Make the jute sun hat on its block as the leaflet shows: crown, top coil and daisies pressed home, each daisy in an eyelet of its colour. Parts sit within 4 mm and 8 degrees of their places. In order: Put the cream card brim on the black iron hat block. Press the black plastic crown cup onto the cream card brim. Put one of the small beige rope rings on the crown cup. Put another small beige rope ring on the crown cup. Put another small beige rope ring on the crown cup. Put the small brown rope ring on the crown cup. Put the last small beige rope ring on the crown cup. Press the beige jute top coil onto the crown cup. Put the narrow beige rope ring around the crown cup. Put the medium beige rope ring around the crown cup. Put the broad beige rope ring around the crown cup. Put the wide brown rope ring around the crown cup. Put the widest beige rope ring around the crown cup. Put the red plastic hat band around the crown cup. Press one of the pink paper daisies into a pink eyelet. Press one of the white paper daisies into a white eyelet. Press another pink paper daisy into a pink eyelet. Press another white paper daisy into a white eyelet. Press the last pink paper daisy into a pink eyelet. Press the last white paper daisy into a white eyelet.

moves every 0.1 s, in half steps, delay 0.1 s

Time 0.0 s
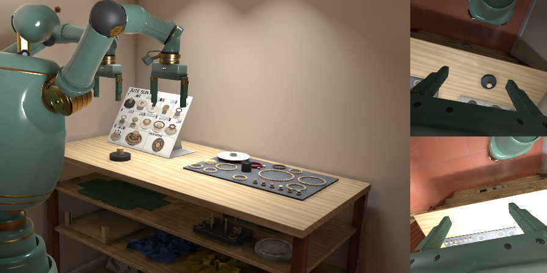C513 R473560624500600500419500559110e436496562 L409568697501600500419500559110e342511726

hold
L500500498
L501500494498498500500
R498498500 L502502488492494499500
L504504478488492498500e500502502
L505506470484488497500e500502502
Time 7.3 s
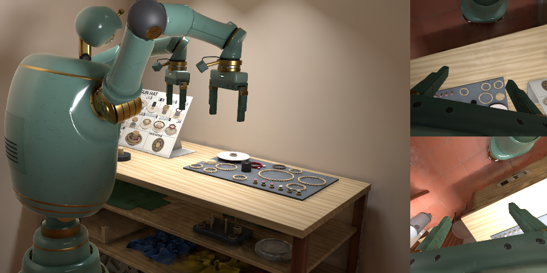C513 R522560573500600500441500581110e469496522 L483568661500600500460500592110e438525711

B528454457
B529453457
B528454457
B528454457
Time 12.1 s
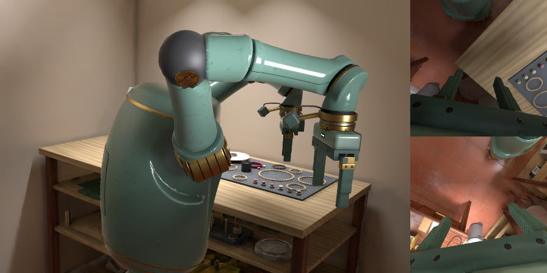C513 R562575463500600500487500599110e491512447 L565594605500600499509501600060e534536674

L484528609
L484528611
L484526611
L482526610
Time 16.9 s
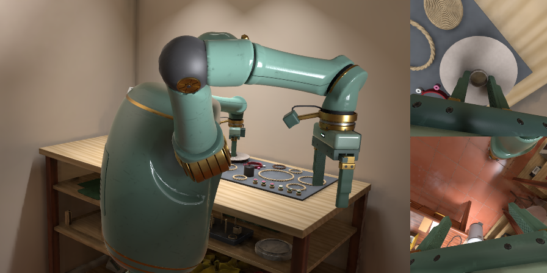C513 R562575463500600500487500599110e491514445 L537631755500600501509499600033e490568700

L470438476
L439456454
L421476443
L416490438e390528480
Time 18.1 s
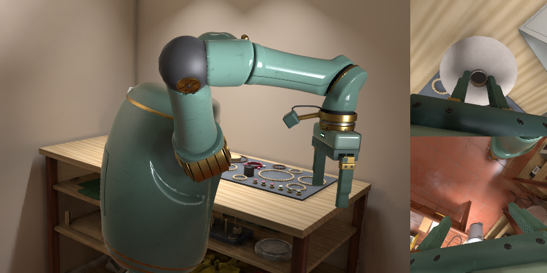C513 R562575463500600500487500599110e491514445 L484621733501600501510499600033e435579680

L393498507e461514460
L394500511
L395500515
L395500517e482512476
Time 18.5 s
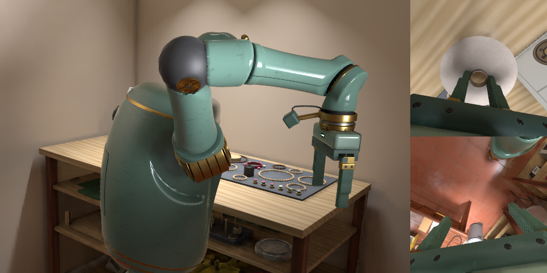C513 R562575463500600500487500599110e491514445 L462621735501600500510500600033e428581672

L394498521e491516484
L396498522e497514493
L396500522e501512496
L396500522e506508503
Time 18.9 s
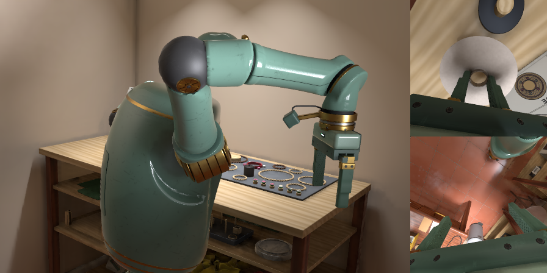C513 R562574463500600500487500599110e491514445 L439621739501600500510500600033e427584670

L396498523
L398498524
L403506521
L413514519
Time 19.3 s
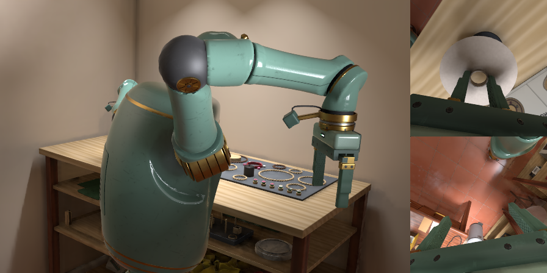C513 R562575463500600500487500599110e492514445 L417621744502600499510500600033e430582675

L447516511
L483512505
L498506502
hold
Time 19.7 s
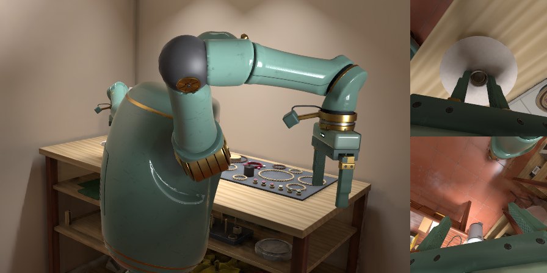C513 R562575463500600500487500599110e492514445 L410624745500600500510500600033e432581677

hold
hold
L512500502
L522504502
L516510501
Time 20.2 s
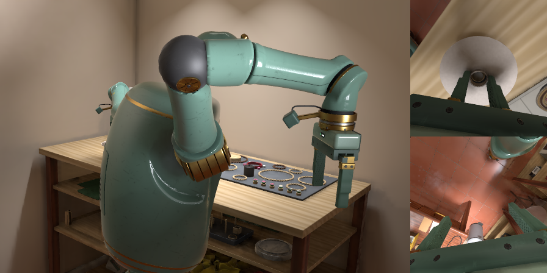C513 R562575463500600500487500599110e492514445 L413625745500600500509500600033e432583676

L506514499
L500518500
L498520500
L500528500
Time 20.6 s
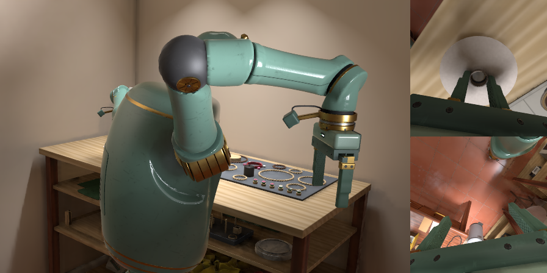C513 R562575463500600500487500599110e492514445 L413629745500600500509500600033e432585676

L500532500
L500522500
hold
hold
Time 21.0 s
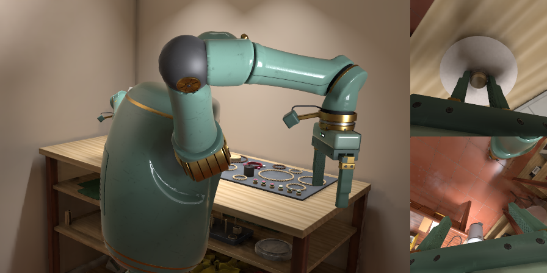C513 R562575463500600500487500599110e492514445 L413633745500600500509500600033e433587676

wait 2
L500506500
L500514500500500500527
L500512500
hold
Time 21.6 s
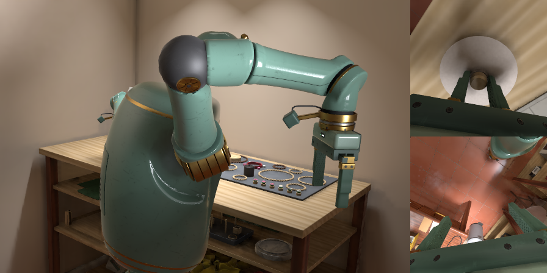C513 R562575463500600500487500599110e492514445 L414635745500600500510500600051e433588676

hold
L498496500
L498470500
L506442499
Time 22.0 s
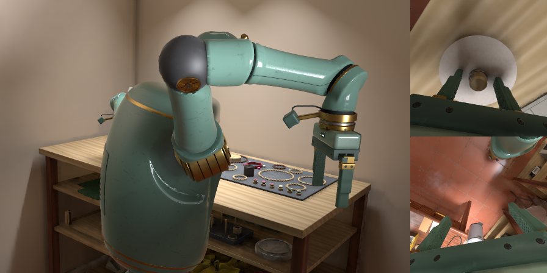C513 R562575463500600500487500599110e492514445 L413635745500600500509500600060e433587676

L539438497
L574452495500500500510
L596474495e495510493
L607492493e501512496
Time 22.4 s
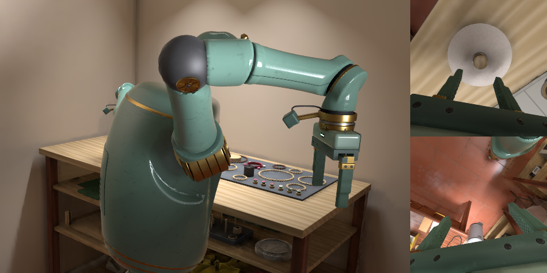C513 R562575463500600500487500599110e492514445 L424623745500600501509499600070e431586674

L610500490e500504500
L611500484e500496502
L610500480e501492504
L608502477e504488509
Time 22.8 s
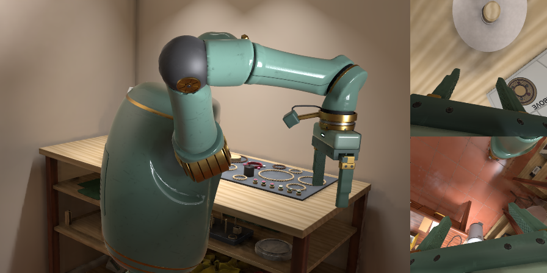C513 R562574463500600500487500599110e491514445 L447622742499600501509499600070e431586674

L608502475e510490514
L609502473e513488517
L609500471e518486522
L607500469e522484524
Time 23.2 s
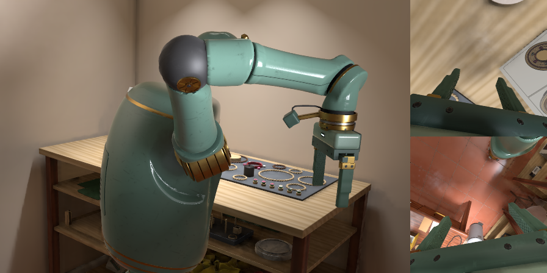C513 R562575463500600500487500599110e492514445 L470622737499600501509499600070e433583677

L607500469e531488530
L606500467e537486533
L606500467e539480534
L606500467e544484535
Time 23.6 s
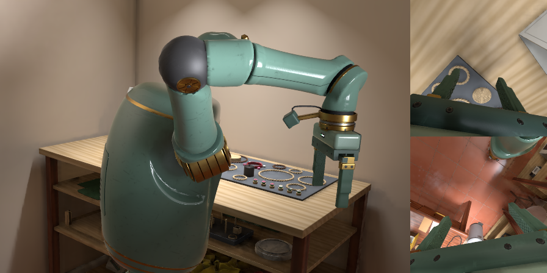C513 R562575463500600500487500599110e491514445 L493622730499600501509499600070e440579684

L604500464e552484536
L604500464e560482538
L604500466e564480536
L604500466e573480536
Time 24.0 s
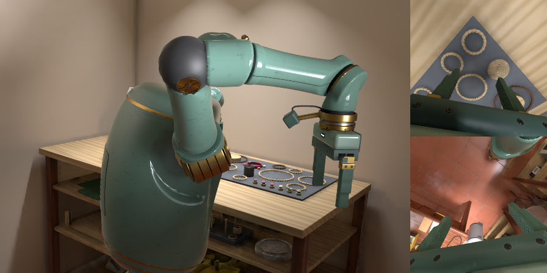C513 R562575463500600500487500599110e491514445 L516622723499600501509499600070e453575692

L602502466e576480530
L602502466
L595506469
L580510474
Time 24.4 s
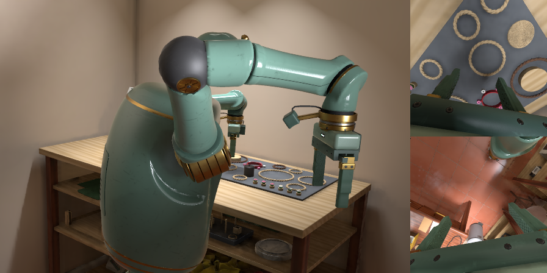C513 R562575463500600500487500599110e491514445 L538623716499600501509499600070e470571698

L546508484
L515502495
hold
hold
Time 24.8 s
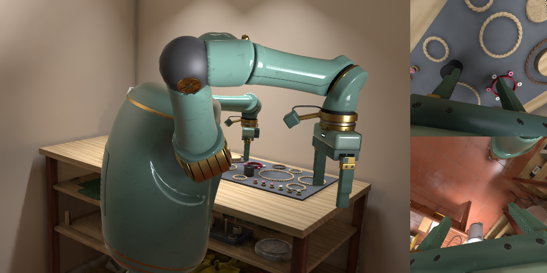C513 R562575463500600500487500599110e491514445 L547624713500600501509499600070e475569699

hold
hold
L503498472
L509500443
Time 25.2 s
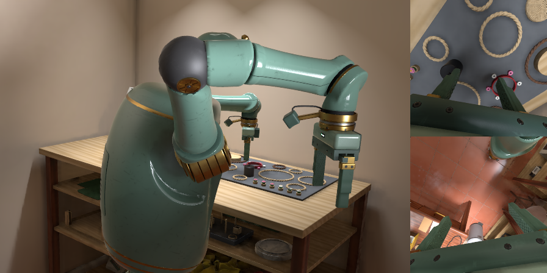C513 R562575463500600500487500599110e491514445 L547624711500600501509499600070e475569699

L511500431
L510500437498500500500
L505500460
hold
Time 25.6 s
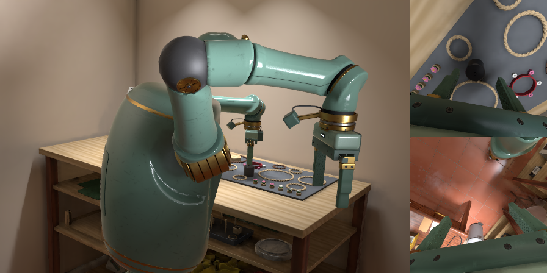C513 R562575463500600500487500599110e491514445 L549624698500600501509499600070e476569699

hold
hold
L500522500
L500544500
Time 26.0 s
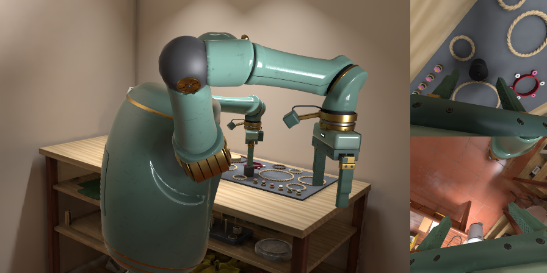C513 R562575463500600500487500599110e491514445 L549626698500600500509500600070e476569699

L498548500
L498538500
L498522500
hold
